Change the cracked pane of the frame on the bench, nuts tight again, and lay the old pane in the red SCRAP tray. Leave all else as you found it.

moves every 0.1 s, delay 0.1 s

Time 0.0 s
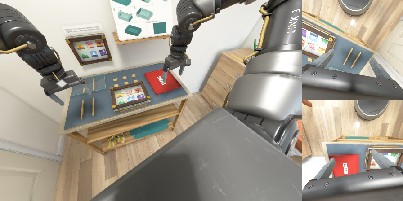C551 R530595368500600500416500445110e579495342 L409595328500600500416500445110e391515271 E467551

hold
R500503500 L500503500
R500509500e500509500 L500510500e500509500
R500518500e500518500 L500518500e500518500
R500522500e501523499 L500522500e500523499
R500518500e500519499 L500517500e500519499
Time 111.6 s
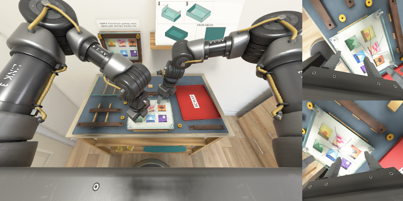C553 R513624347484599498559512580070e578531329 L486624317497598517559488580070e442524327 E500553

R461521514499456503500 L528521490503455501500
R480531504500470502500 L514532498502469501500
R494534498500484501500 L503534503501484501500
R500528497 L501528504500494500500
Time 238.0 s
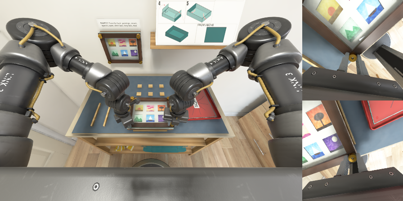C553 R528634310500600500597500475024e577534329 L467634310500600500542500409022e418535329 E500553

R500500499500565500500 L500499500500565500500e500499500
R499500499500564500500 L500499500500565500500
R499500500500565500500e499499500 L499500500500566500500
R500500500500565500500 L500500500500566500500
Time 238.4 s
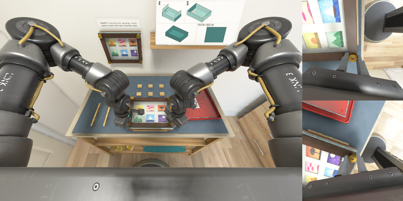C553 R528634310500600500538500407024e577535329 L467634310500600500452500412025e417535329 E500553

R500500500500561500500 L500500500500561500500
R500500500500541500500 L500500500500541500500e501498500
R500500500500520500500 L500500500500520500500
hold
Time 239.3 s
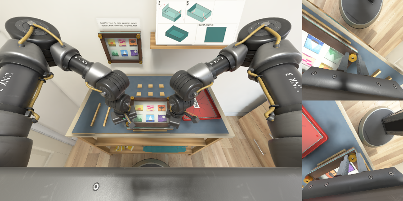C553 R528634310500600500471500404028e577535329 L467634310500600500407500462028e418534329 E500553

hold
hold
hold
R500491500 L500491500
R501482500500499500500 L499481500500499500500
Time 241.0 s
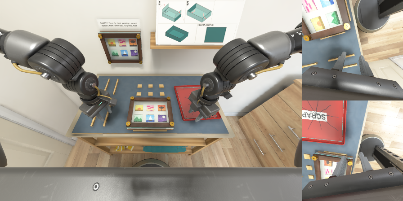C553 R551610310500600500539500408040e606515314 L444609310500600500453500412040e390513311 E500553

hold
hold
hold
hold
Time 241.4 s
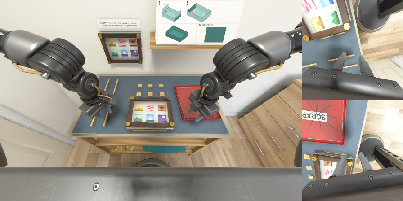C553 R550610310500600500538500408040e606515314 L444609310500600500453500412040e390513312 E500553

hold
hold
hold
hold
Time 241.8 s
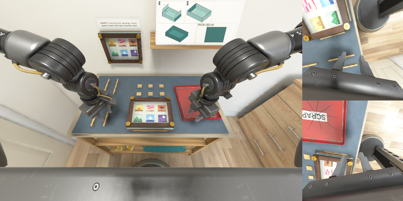C553 R550610310500600500538500408040e606515314 L444609310500600500453500412040e390513312 E500553

hold
hold
hold
hold
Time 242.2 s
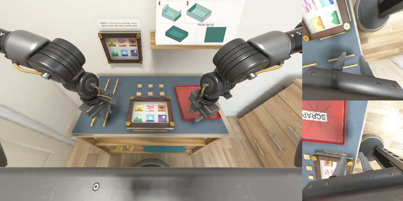C553 R550610310500600500538500408040e606515314 L444609310500600500453500412040e390513312 E500553

done
